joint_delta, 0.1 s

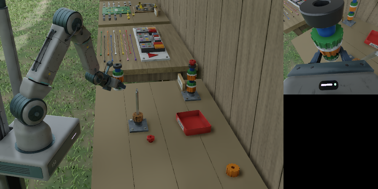R joints -58 33 13 127 7 -35 -11, 266 542 206, 30 77 -57, 93 -36 0, 56. Torso joints 594. Base. Camera 787 -1048 1006, -21 86 -46, 97 23 -3

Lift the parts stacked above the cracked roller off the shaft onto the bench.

R485569504489489442495490 B500500500
